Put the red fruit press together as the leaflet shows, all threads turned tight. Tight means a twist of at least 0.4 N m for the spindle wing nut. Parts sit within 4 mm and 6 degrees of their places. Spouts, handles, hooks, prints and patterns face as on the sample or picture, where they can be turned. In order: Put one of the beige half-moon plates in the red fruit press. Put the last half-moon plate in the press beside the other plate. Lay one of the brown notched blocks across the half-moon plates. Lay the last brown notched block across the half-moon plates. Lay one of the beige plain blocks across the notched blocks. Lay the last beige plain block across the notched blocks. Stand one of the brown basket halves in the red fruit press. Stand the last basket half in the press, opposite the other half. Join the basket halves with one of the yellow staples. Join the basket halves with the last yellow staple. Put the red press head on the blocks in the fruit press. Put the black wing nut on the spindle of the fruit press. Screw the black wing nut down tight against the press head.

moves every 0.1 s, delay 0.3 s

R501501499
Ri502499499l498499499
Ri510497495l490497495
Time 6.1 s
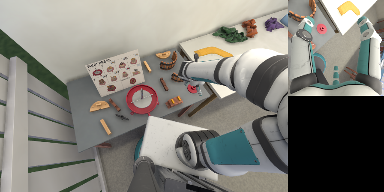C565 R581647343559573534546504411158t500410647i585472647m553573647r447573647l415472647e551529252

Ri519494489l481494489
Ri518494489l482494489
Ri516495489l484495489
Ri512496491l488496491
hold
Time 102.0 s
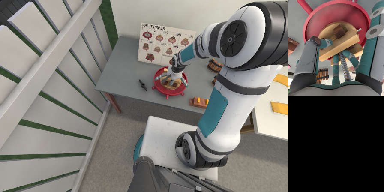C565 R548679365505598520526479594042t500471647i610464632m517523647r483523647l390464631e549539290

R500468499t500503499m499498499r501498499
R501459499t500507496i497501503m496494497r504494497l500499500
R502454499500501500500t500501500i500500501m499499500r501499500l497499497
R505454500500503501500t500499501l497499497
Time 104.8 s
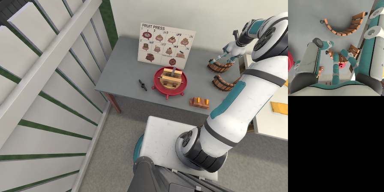C565 R646660394519597518552506415030t500477647i612464630m514519646r486519646l387464629e585558305

R518523505500513501500
R510516502500507500500
R504508501500503499500
hold
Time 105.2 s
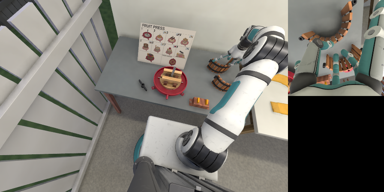C565 R660675398519598510520506402030t500477647i612464630m514519646r486519646l387464629e595576314

R499500499
hold
hold
R500504499
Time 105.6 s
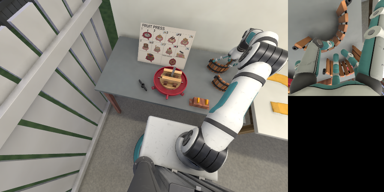C565 R663679399520598508513506401030t500477647i612464630m514519646r486519646l387464629e596582316

R500509499501500500500
R499514499
R499516499
R499516499
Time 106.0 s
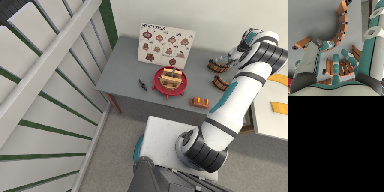C565 R663679399520598508513506401030t500477647i612464630m514519646r486519646l387464629e596582316

R500513499
R500509499
R500506499
R499503499
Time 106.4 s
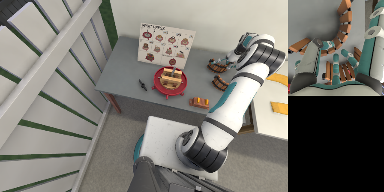C565 R663686399520598509513507401030t500477647i612464630m514519646r486519646l387464629e597584317

R499501499
hold
Rt500502500i501500499m499499500r501499500
Rt500505500m497496500r503496500
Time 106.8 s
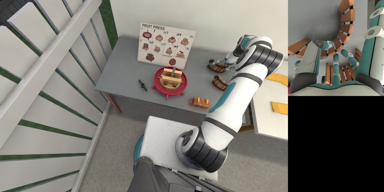C565 R663689399520598509513507401030t500477647i612464630m514519646r486519646l387464629e597586317

hold
Rt500505500i502499498m497496500r503496500
Rt500505500m497496500r503496500
Rt500505500m497496500r503496500
Rt500505500m497496500r503496500
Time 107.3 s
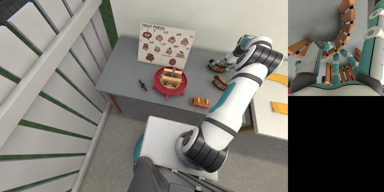C565 R663689399520598509513507401024t500481647i611464631m512516647r488516647l387464629e597586317

Rt500505500m497496500r503496500
Rt500505500m497495500r503496500
Rt500501500m498497500r501499500
R500501499t500512492i499500501m494491493r507490493l502500502
